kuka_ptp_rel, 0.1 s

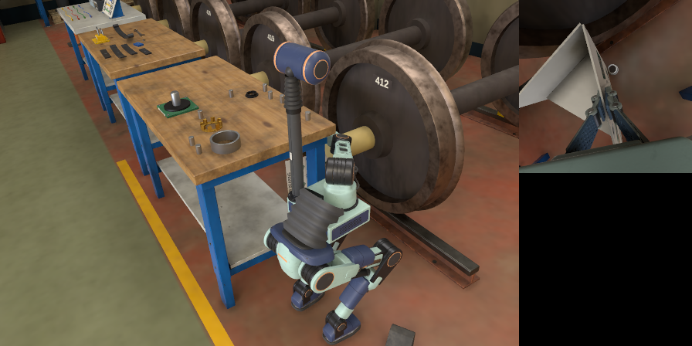R joints -41 104 98 48 55 -85 111, 409 606 408, 33 1 -94, -34 -93 -13, 2. Torso joints 15. Base. Camera -941 -1036 1730, 42 72 -55, 83 -56 -9

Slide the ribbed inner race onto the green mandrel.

PTP_REL {A1 0.09, A2 0.23, A3 -0.22, A4 -0.04, A5 -0.22, A6 0.40, A7 0.11}
GRIP(0.0)
